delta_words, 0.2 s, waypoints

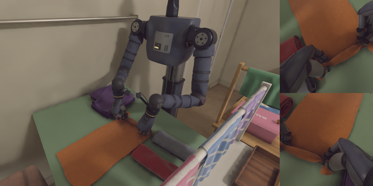R -74 609 692, 50 85 15, -62 47 -63, 0, tips 15 36 125, 20 50 126, 3 50 125, -13 47 121, -28 49 109. L 41 609 611, 15 86 49, 62 -47 63, 3, tips 16 -41 123, 21 -59 124, 4 -60 124, -13 -56 121, -28 -58 109. Base. Camera 1441, 1 53 85, 100 -3 0

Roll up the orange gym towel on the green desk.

R left 1 down 4 near 1 tipaway 1 tipright 1t504538480i499479490m502491495r500501500l500500500 L right 1 down 5 tipaway 2 tipright 2 close 3t500490496i499507498m500502499r500500500l500499500 B500500500
